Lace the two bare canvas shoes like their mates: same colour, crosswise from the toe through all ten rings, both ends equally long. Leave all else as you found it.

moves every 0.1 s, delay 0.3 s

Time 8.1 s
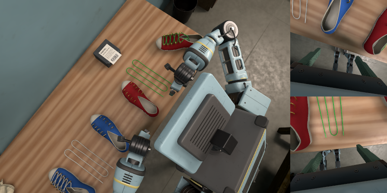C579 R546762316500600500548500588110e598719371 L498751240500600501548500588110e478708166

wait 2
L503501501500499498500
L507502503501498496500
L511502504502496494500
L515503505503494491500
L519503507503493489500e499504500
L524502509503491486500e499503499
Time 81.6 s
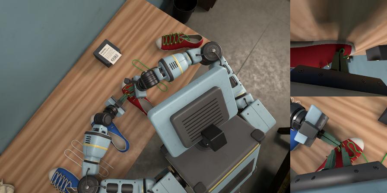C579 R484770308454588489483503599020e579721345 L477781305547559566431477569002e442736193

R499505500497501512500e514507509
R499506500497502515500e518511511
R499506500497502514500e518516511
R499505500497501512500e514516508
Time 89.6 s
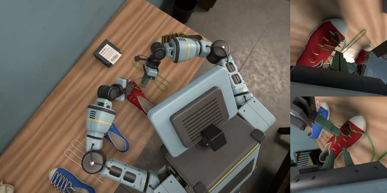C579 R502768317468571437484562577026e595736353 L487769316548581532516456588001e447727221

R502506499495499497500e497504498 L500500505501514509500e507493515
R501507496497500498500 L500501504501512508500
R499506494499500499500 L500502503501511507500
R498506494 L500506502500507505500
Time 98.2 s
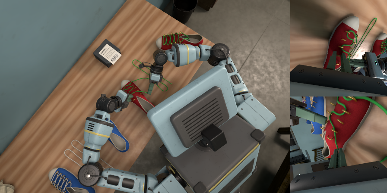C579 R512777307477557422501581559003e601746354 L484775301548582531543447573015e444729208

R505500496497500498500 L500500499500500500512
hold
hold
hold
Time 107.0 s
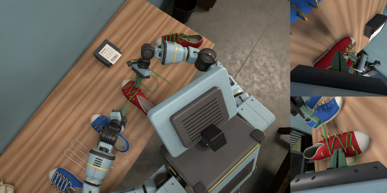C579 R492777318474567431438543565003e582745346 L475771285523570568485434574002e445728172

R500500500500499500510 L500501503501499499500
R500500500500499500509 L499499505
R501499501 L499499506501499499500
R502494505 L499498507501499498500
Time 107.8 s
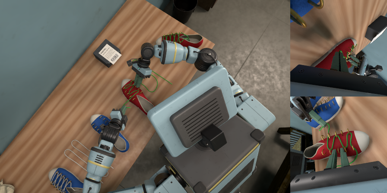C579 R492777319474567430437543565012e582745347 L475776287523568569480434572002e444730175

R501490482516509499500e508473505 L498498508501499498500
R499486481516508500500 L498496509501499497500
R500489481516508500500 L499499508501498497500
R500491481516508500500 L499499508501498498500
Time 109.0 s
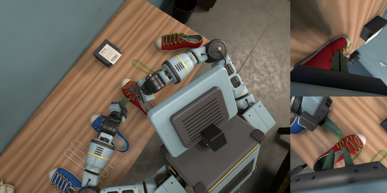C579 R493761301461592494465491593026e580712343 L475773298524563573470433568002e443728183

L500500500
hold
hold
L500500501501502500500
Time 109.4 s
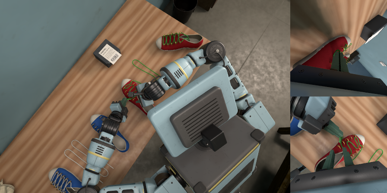C579 R493762299461592502468485594026e577709341 L476773299524563573470433568002e443728184

L500500501502505499500
R500500500500501499500 L501500501504509499500
L501500501505512499500
L501500502506513499500
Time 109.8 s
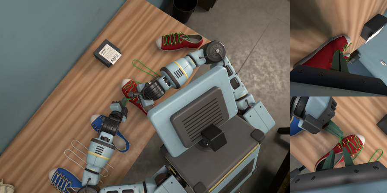C579 R493762299461592501468485594026e577709341 L476773299526563573472432568002e443728184

L501500502506513499500
L501499502505512499500
L501499501505510499500
L501500501503507500500
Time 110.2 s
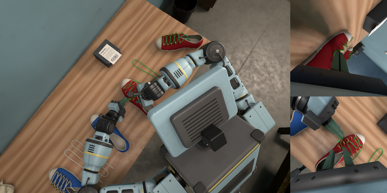C579 R493762299461592502469485594026e577709341 L477773299541556572482428567002e443733184

L500500500502504500500
hold
L500500500
hold
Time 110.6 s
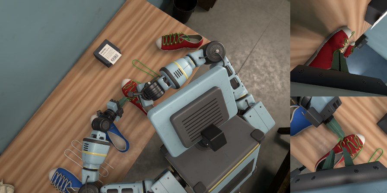C579 R493762299461592502469485594026e577709340 L477773300551552569490424564002e443738185

hold
hold
R499501500 L500500500499499502500
L500500500499497505500
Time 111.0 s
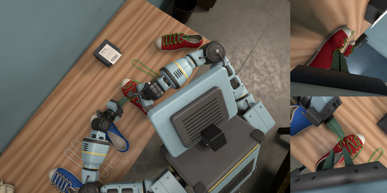C579 R493762299461592502469485594026e577709340 L477773300551551569491423564002e443739185

R500500500 L499500499499494509500
L499500499499492512500
L500499499499491513500
L500499499498491513500
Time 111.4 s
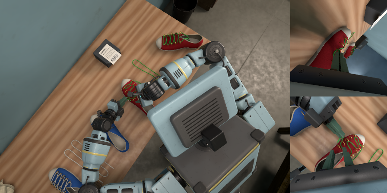C579 R492762299461592502469485594026e577709340 L477773300546554570492424564002e443737185

L500499499498491514500e500483505
L499499499498491514500
L498499500499492511500
L499499500500494509500
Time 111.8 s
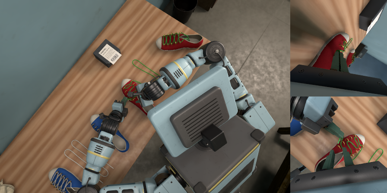C579 R492762299461592502469485594026e577709340 L477773299524563574499424565002e443729185

L499500500500496506500
L499499500500497504500
hold
hold
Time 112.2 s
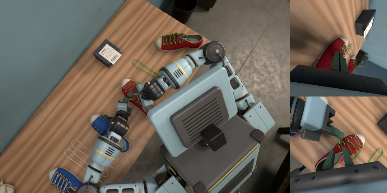C579 R492762299461592502469485594026e577709340 L476772299507566575504425566002e443726187

hold
R500501500500500501494 L502501501500502499500
L504502501501504497500
R500501500501501501500 L505503501501505496500
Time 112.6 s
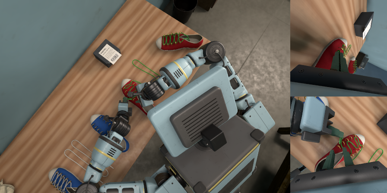C579 R492762299461592502469485594026e577709340 L476772299503566575505425566002e443726188

R499502499501501502500 L505502501501505497500
R499502499501500503500 L507501500501503497500
R499503500502500503500 L508501500500500496500
R499503500502501503500e499496498 L506501499499498492500
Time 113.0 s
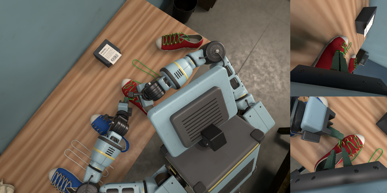C579 R492763299460592503470484594020e577709341 L478773300510565575506424565002e443727188

R499503499502501503500 L504501499499497488500
R499503499502501503500 L503501499499496485500
R500504500502501502500 L503502499499495484500
R500503500501500502500 L504502498499495484500e501502497
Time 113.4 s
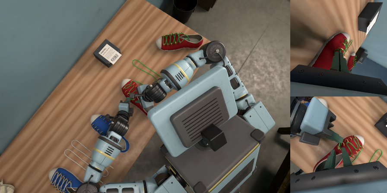C579 R492764299456589505472480594020e577709341 L481773299516564575498424565002e443728188

R499502500501500502500 L504502498498495484500
L503501499498496486500
R500501499501500501500 L502501500499497489500
L502501499500498493500
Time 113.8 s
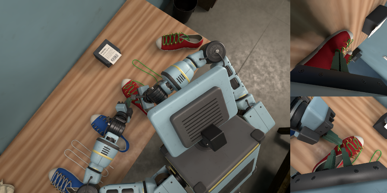C579 R492765299452588508473477593020e577709341 L483774299525561575475429566002e443729186

L501501499500499495500
hold
hold
hold
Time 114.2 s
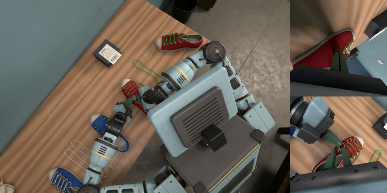C579 R492766299451587509473475593020e577709341 L483775298531558575463434566002e443731184

hold
R499501500501501503491
R499502500501502505500
R499504501503503509500
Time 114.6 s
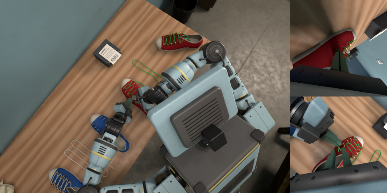C579 R492766299451587509473475593020e577709341 L483775298532557575461435566002e443731184

R499506501504504512500
R499506500504504513500
R499505500504504513500
R499504500503503512500
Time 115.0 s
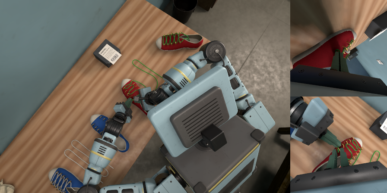C579 R491767299443581514479470593011e578709341 L484775298532557575461435566002e443731184

R498503500502503509500
R498504501501502505500e497505499
R497504501501501503500e498501499
R496503501e498501499
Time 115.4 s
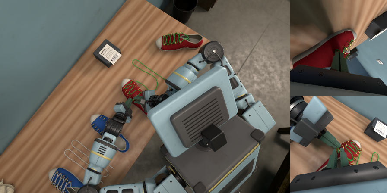C579 R491769299430568521491462592011e578714343 L484775298532557575461435566002e443731184

R496503501e498504500
Re499502500
hold
R500501500
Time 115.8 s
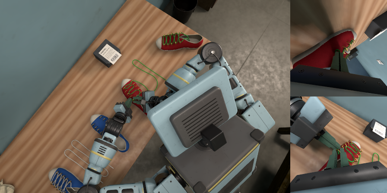C579 R489770299427565523494461592011e577715342 L484775298532557575461435566002e443731184

R500500500500500500489
hold
hold
hold
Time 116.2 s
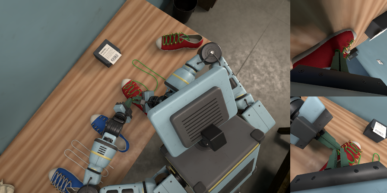C579 R489771299427565523494461592011e577716342 L484775298532557575461435566002e443731184

hold
hold
L501500500500500500510
L501500500500500500506
hold
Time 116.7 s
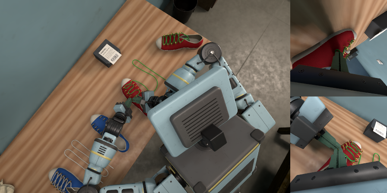C579 R489771299427565523493461592003e577716342 L483775298532557575461435566002e443731184

hold
R500499499501500499500 L499499498
R502498499501502497500 L498497496
R504497498502505494500 L498494493
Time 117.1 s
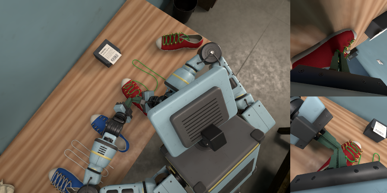C579 R489771299428565523494461592003e577716342 L484775298532557576461435566005e443731184

R505495497503507490500 L498492491
R506494495503508487500 L502490491499501498500
R507494495502508488500 L507488494498503496500
R510492497502505493500 L513485496498505494513
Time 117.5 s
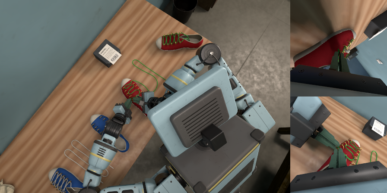C579 R490770299433569528495459591003e575714340 L483773296532557576461435566005e443731182

R514488498500500500500e509488503 L518483498497506493500
R517485499498496506500 L520482499497507493500
R518485501497493509500 L519483499497507493500
R516487502498493510500 L516488500497505494500
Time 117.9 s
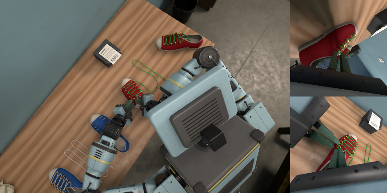C579 R493767297446576536498456590003e570708334 L486768294538557573461439569011e443730180

R515489502498494510500 L512494502498503496500
R512492501498495508500 L509498503499502498500
R508495501498496505500 L506501503e500496507
R504497501 L502502502
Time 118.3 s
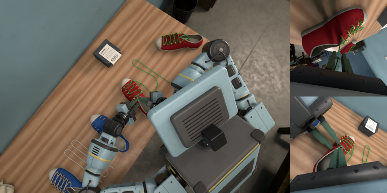C579 R501760297433569527495459591003e580706341 L495761293551556565462447575018e443729183

L500501501
hold
hold
R500499500500500501500 L502501502500498499496
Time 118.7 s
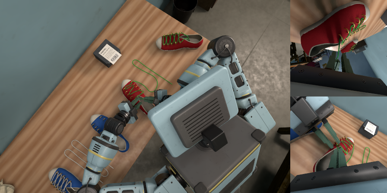C579 R504758298428565522493461592003e587707346 L497761294552556564462448576018e443728186

L503503503500495497500
L504504504500493495500
L504505505500492495500
L504504505500493496500
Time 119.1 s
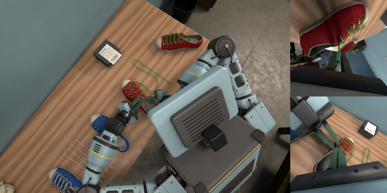C579 R504758298427565522493461592003e587707346 L497762295552555566460448575014e443728186

L503502503500496497500
L501501501500498499500
hold
hold
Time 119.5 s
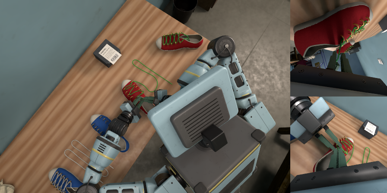C579 R504758298427565522493461592003e587707346 L499763297548552571448451571014e443727187

L500500500500500500486
hold
hold
hold
